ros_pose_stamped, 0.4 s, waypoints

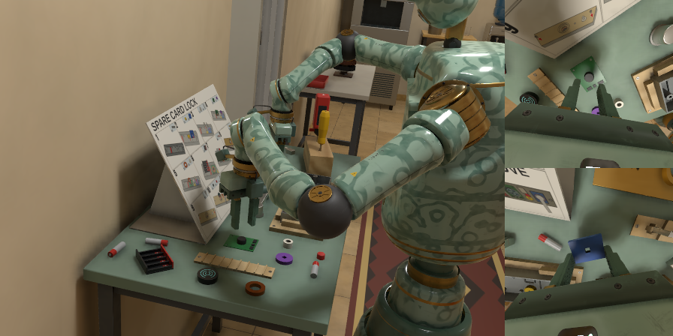R 473 -196 55, 2 0 -100, 39 -92 1, 55. L 455 229 58, 0 0 -100, -70 -71 0, 32. Base. Camera 208 1251 613, 21 -90 -37, -96 -26 8
right_pose: {position: {x: 0.4735, y: -0.1962, z: 0.0549}, orientation: {x: 0.980, y: 0.197, z: 0.010, w: 0.002}}
right_gripper: {position: 0.0551}
left_pose: {position: {x: 0.4549, y: 0.2292, z: 0.0577}, orientation: {x: -0.926, y: 0.378, z: -0.001, w: 0.001}}
left_gripper: {position: 0.0320}
base: {forward: 0.0000, left: 0.0000, turn_left: 0.000}

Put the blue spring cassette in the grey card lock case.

right_pose: {position: {x: 0.4284, y: -0.1680, z: 0.0679}, orientation: {x: 0.917, y: 0.399, z: 0.006, w: 0.001}}
right_gripper: {position: 0.0473}
left_pose: {position: {x: 0.4547, y: 0.2286, z: 0.0578}, orientation: {x: -0.926, y: 0.378, z: -0.002, w: 0.000}}
base: {forward: 0.0000, left: -0.0003, turn_left: 0.000}
